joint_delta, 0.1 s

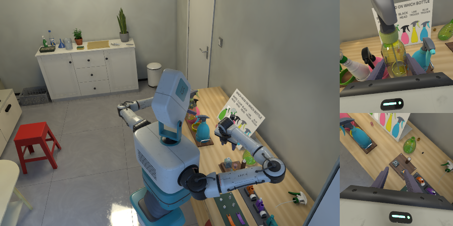R joints 109 36 -84 122 -92 83 72, 431 -59 281, 42 20 -89, 30 -95 -7, 56. L joints 10 81 -11 98 -80 36 -23, 577 431 196, 77 -33 -55, -40 -92 -1, 69. Torso joints 381. Base. Camera -428 -734 1239, 46 68 -57, 82 -57 -2

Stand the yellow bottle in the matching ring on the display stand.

R499500499501498500501500 L404527496508555401446495 T501 B500500500
